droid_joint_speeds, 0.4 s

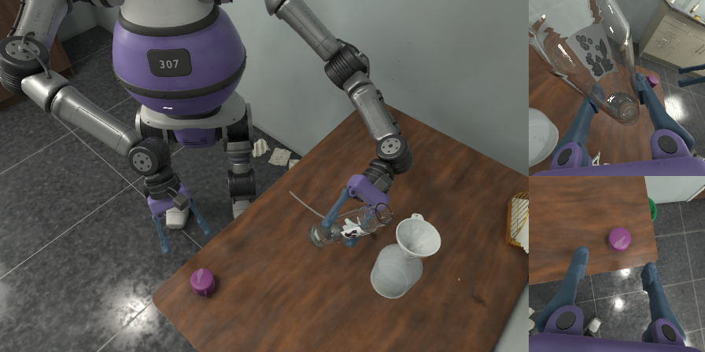R joints 87 2 -114 65 -111 41 -122, 640 58 125, 50 27 -82, 40 -92 -6, 85. L joints 41 45 -25 59 109 -54 -35, 680 400 197, 67 -64 -38, -42 -75 52, 50. Torso joints 257. Camera 1074 215 908, -61 3 -79, 5 100 0

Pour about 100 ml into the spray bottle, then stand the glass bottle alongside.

[0.00, 0.00, 0.00, 0.00, 0.00, 0.00, 0.00, 0.15, 0.11, -0.15, -0.25, -0.07, -0.46, 0.57, -0.19, 0.59, 0.000]
